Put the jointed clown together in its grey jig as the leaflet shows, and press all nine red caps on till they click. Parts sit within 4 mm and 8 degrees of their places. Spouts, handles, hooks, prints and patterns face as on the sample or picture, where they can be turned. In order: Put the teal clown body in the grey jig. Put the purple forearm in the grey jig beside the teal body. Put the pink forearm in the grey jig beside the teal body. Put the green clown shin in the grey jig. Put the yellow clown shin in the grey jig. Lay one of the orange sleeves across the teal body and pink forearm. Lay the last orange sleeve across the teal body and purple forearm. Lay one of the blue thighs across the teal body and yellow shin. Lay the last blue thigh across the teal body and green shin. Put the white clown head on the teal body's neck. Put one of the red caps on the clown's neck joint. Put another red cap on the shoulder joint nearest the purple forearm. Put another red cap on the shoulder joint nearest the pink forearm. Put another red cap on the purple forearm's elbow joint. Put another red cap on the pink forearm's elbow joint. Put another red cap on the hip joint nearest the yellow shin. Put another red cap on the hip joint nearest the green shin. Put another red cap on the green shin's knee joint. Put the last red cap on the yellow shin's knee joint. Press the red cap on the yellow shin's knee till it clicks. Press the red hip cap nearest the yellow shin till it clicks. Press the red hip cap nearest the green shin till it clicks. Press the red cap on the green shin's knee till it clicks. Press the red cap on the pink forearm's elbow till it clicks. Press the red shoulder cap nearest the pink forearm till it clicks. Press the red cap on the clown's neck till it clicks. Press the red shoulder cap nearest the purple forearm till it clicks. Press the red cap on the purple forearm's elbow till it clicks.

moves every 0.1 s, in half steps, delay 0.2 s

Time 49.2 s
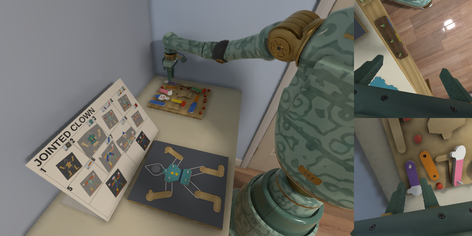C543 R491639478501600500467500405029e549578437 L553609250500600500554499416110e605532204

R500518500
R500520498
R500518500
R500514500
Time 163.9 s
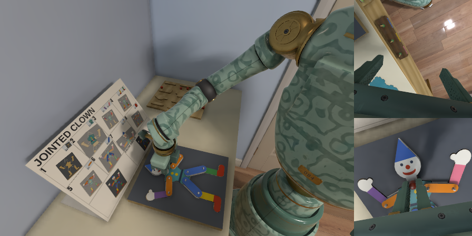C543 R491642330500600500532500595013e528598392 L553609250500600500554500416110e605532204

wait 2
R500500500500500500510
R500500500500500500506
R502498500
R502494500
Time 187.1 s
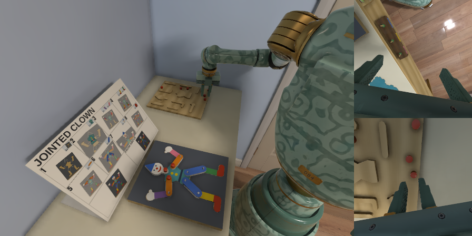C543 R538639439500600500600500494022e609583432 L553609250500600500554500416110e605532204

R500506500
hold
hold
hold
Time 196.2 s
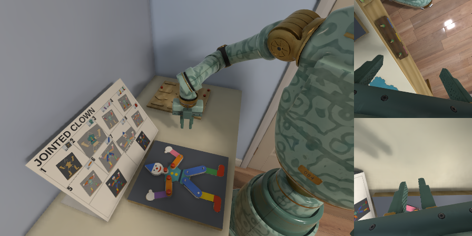C543 R511633378500600499600500493022e551582435 L553609250500600500554500416110e605532204

R540500614e618500510
R540502614e610500500
R542502614e603500491
R544502612e593500485
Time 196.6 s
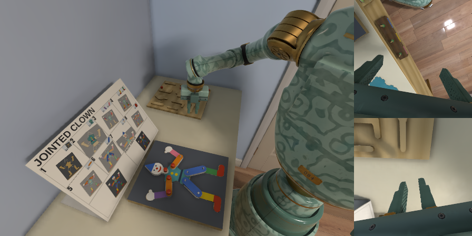C543 R519633402500600499600500494022e577582440 L553609250500600500554500416110e605532204

R547500610e581498480
R547502610e571498480
R547506608e557502477
R547512604e545506476
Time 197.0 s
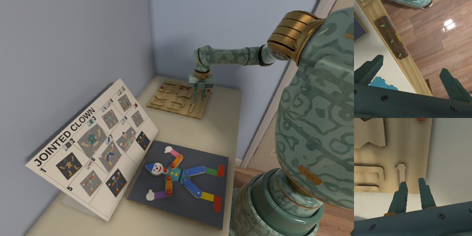C543 R528633425500600499600500494022e597582438 L553609250500600500554500416110e605532204

R542520590e531512478
R533526570
R520528543
R511526523
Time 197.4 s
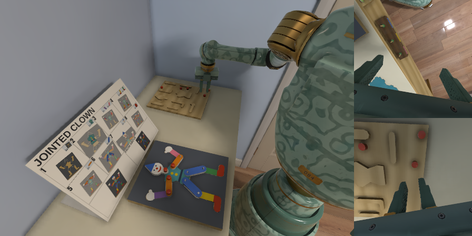C543 R537636445500600499600500494022e607583433 L553609250500600500554500416110e605532204

R506522508
R502514502
R500508500
hold
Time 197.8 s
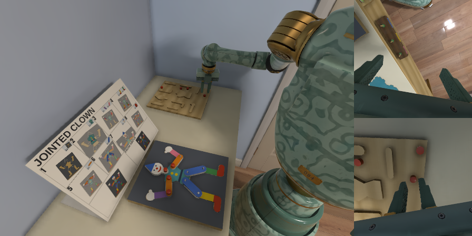C543 R539641449500600499600500494022e608586430 L553609250500600500554500416110e605532204

hold
hold
R502504500
R502512500
R500518500
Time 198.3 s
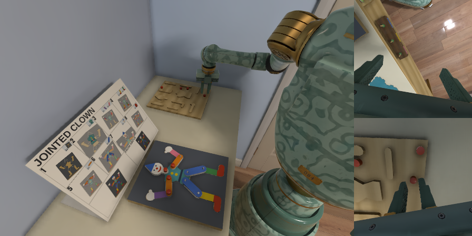C543 R538642449500600500600500494022e608587430 L553609250500600500554500416110e605532204

R500518500
R502514500
R502510500
R500506500
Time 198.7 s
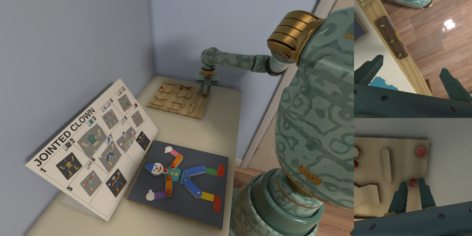C543 R539645449500600499600500494022e607589429 L553609250500600500554500416110e605532204

R500504500
Re498508494
hold
hold
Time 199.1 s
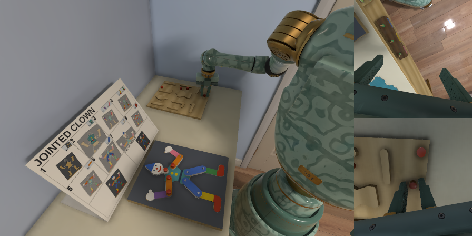C543 R539647449500600500600500494022e607590428 L553609250500600500554500416110e605532204

R500498500502500500477
hold
hold
hold
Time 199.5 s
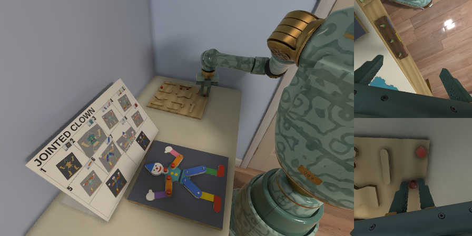C543 R539647449500600500600500494013e607591427 L553609250500600500554500416110e605532204

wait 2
R500494500
R500486500
R500476500
R500468496
R497464486
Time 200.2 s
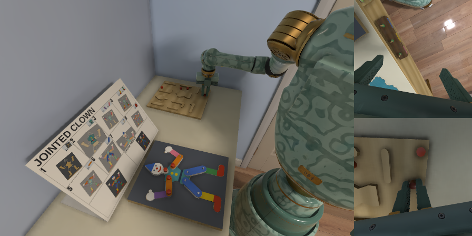C543 R539645449500600501600500493013e607590428 L553609250500600500554500416110e605532204

R491466472
R483472447
R474482425498500500500e483494513
R469490408e473502511
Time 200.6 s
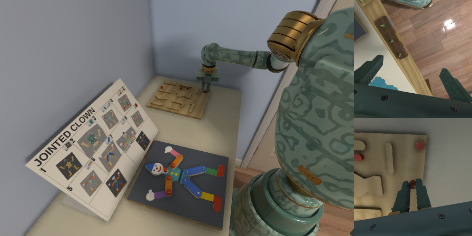C543 R538638446500600501600500493013e608585431 L553609250500600500554499416110e605532204

R467496398e463504512
R467500396e453506514
R465500396e439508515
R463500394e427506516
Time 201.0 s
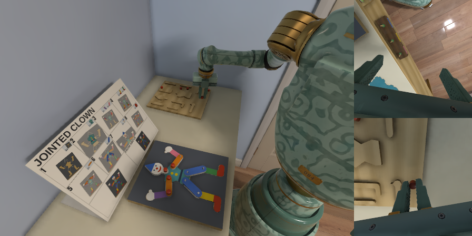C543 R531636427500600501600500493013e603585434 L553609250500600500554499416110e605532204

R463500394e415506514
R465500396e405504509
R465498394e396506501
R463498394e388506492
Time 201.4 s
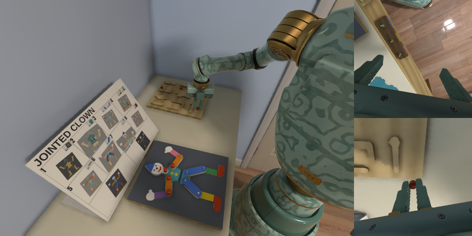C543 R524636405500600501600500493013e588586437 L553609250500600500554499416110e604532204

R463498396e383504480
R463498396e385506468
R463498396e390512452
R463498396498502500500e401522437
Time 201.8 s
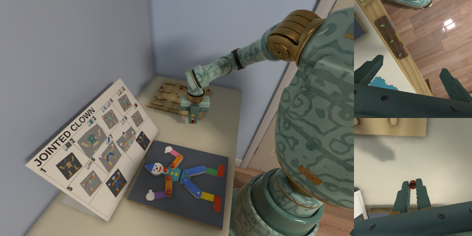C543 R516636383500600501600500494013e565587436 L553609250500600500554499416110e604532204

R463500398e418530424
R465500404e434534419
R470502412e452532421
R479506435e471526438
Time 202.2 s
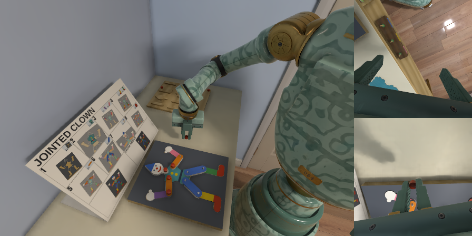C543 R509636361500600501600500493013e543591424 L553609250500600500554499416110e604532204

R486510457
R493512480
R496510492
R500510498
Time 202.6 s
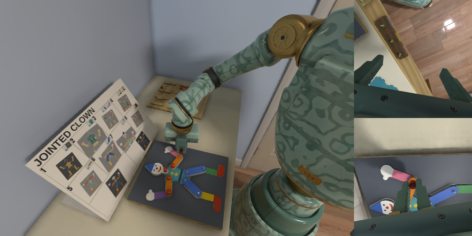C543 R504638347500600500600500493013e536596410 L553609250500600500554499416110e604532204

R500506500
hold
hold
R502502500
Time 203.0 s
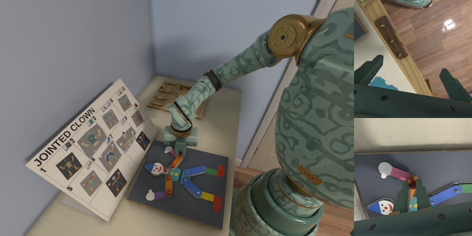C543 R504640346500600500600500493013e537598409 L553609250500600500554500416110e605532204

hold
R502504500
R502506500
R502508500
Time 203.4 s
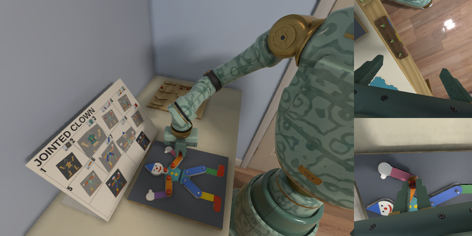C543 R504640346500600500600500493013e537598409 L553609250500600500554500416110e605532204

R500508502
R500506502
R502504500
R502502500
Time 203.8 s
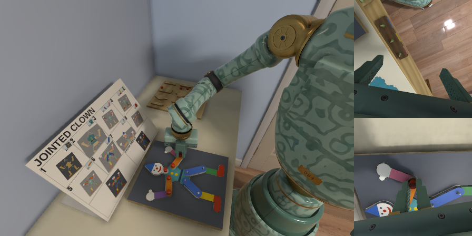C543 R504642346500600500600500493013e538599409 L553609250500600500554500416110e605532204

hold
hold
R500500500500500500510
R500500500500500500506
hold
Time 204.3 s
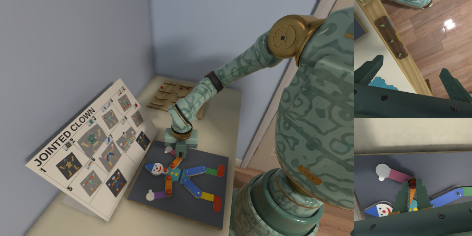C543 R504642346500600500600500493013e538599409 L553609250500600500554500416110e605532204

hold
hold
R500496502
R500492502
R500484500
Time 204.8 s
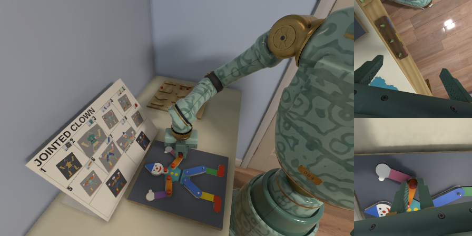C543 R504642346500600500600500493019e538599409 L553609250500600500554500416110e605532204

R502480502
R505478512500504500500
R513478529500512500504e504482530
R519482551500520500500e519476551
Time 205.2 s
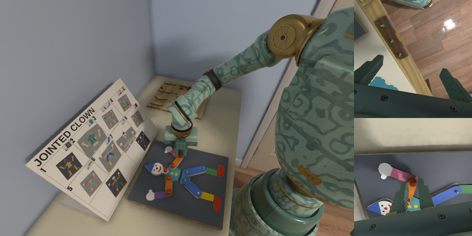C543 R504639346500600500600500493019e537597410 L553609250500600500554500416110e605532204

R526488573500528500500e535468570
R534494590500534500500e552460583
R537498598500538500500e566456583
R537500598500538500500e580460574
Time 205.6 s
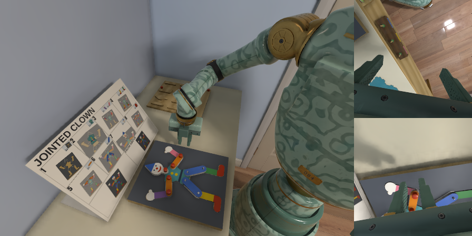C543 R508636359500600500597500476023e540592420 L553609250500600500554500416110e605532204

R537500600500538498500e595472559
R537500602502538498500e608484545
R537502602502540500500
R537502602502540500500
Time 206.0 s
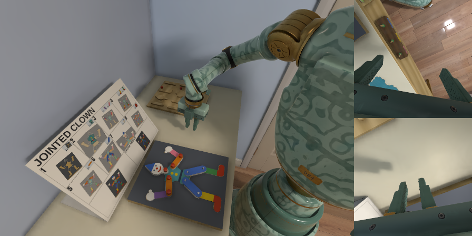C543 R516636380500600499586499450023e558584436 L553609250500600500554500416110e605532204

R539500604502540500500
R539500604502540500500e606494495
R537502602502540500500e597496487
R537502604500540498500e585494484
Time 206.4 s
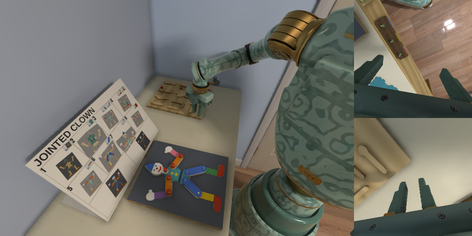C543 R524635402500600500568500427023e582582441 L553609250500600500554500416110e605532204

R539502604500540498500e573490484
R539502602502540500500e563496479
R537502602502538500500e552516469
R539502602500540500500e540518468
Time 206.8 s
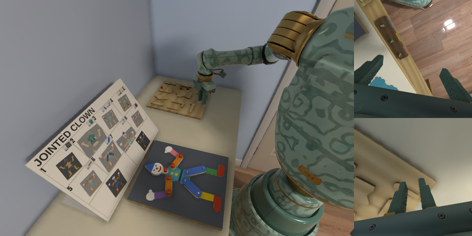C543 R532636423500600500544500410023e601580438 L553609250500600500554500416110e605532204

R539504602500540500500e529506479
R539506600500540500500e521500489
R537510596500538498500e510502495
R530514580500532498500
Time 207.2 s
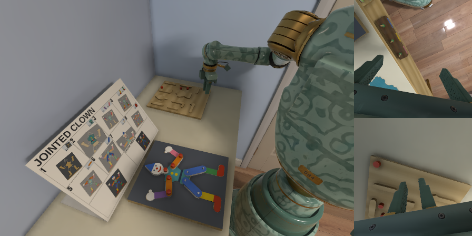C543 R539636445500600500517500401023e610582433 L553609250500600500554500416110e605532204

R523518561502524500500
R514520539502516500500
R509520518
R504516506500502500500
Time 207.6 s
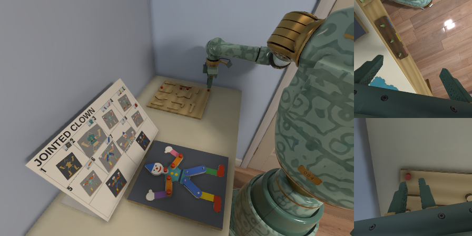C543 R545639461500600500495500400023e611582432 L553609250500600500554500416110e605532204

R502510500
hold
R500502500
hold
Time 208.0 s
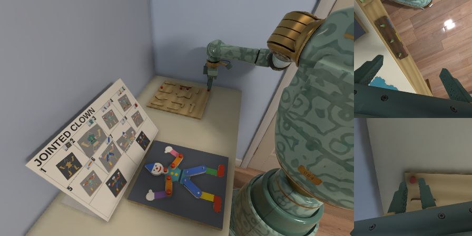C543 R546641462500600500494500400023e610584431 L553609250500600500554500416110e605532204

hold
R500506500
R500512500
R502516500
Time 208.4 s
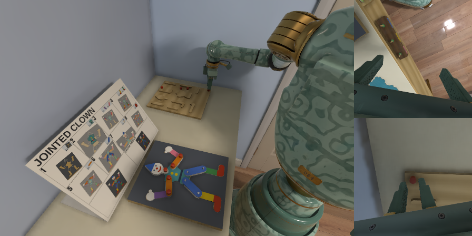C543 R546642462500600500494500400023e610584431 L553609250500600500554500416110e605532204

R502518500
R500516500
R500512500
hold
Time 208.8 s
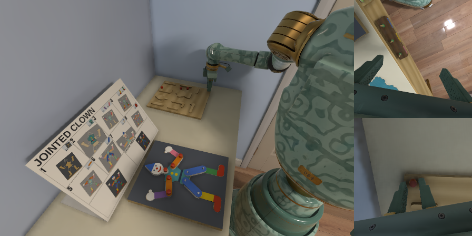C543 R546645462500600500494500400023e610586430 L553609250500600500554500416110e605532204

R500502500
R500500500500500500477
hold
hold
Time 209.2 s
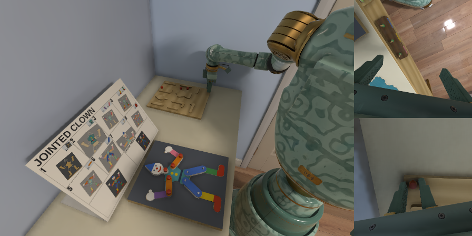C543 R546647462500600500494500400023e609587429 L553609250500600500554500416110e605532204

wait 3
R500492500
R500484500
R500476500e504492504
R500470496
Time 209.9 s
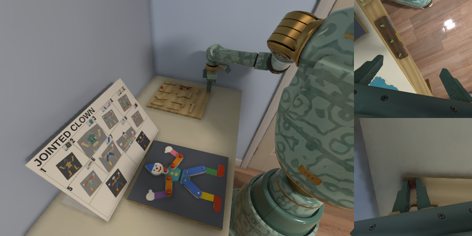C543 R546646462500600500494500400013e610586429 L553609250500600500554499416110e605532204

R495466486
R489466471
R481474447
R472482424e498492506
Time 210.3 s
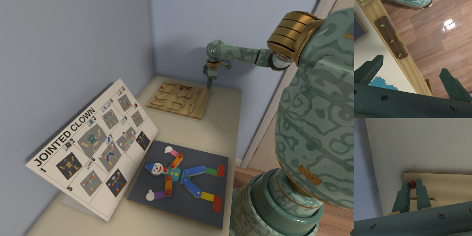C543 R545640461500600500494500400013e611583431 L553609250500600500554499416110e605532204

R465490406e490500505
R461496398e480506507
R461500394e471506511
R463500394e461506514
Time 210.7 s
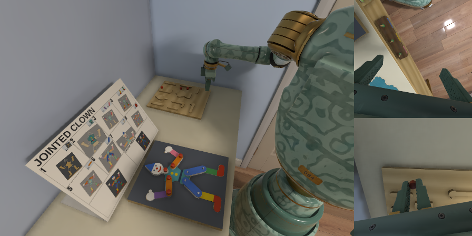C543 R540636446500600501494501400013e610581433 L553609250500600500554499416110e605532204

R463500396e453506518
R463500394e441508517
R465498392e429508516
R467498394e419508514
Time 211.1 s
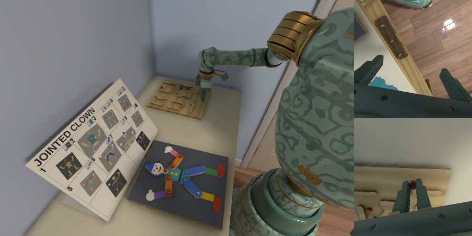C543 R532636424500600501494501400013e603583436 L553609250500600500554499416110e604532204

R467500392e407508511
R467500392e396508503
R469500392e388506496
R469498390e381506486
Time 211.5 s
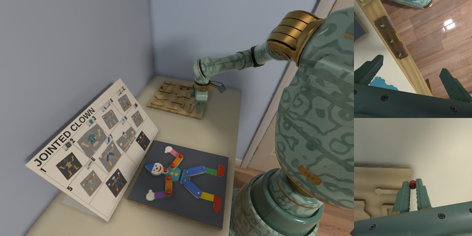C543 R524636401500600501494501400013e586584439 L553609250500600500554499416110e605532204

R473498391e381508472
R473498393e388512456
R475498393498502500500e397522439
R475498393e412534423
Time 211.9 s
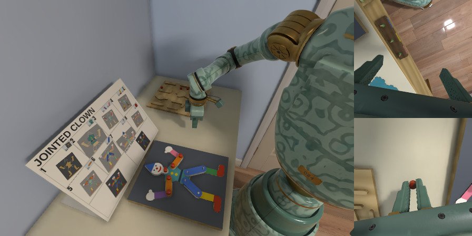C543 R519636378500600501494501400013e561585436 L553609250500600500554499416110e604532204

R478498389e424542410
R478498387e435542401
R480500389e445538397
R479500391e453532394
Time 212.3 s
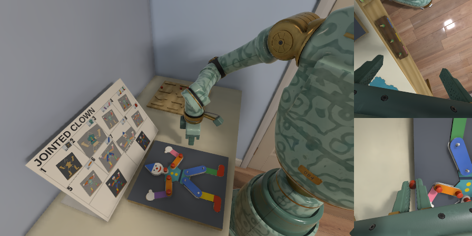C543 R514636355500600500493500400013e541592421 L553609250500600499554499416110e604532204

R481500397e463524398
R485502407e475518409
R489506431e489516431
R492508456e498514452
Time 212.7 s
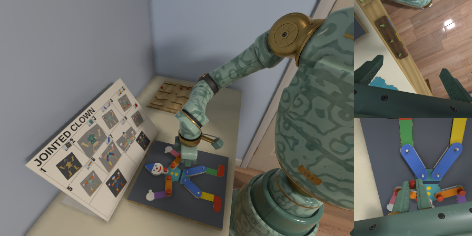C543 R510636332501600500493500400013e531598399 L553609250500600500554499416110e604532204

R495510478
R498512492
R500510498
hold
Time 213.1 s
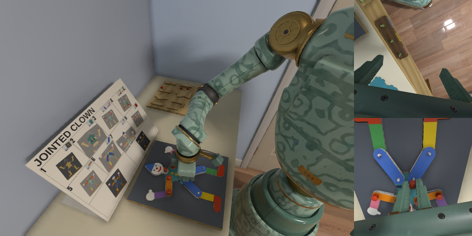C543 R508638321500600500493500400013e529601388 L553609250500600500554499416110e605532204

R500502500
hold
hold
hold
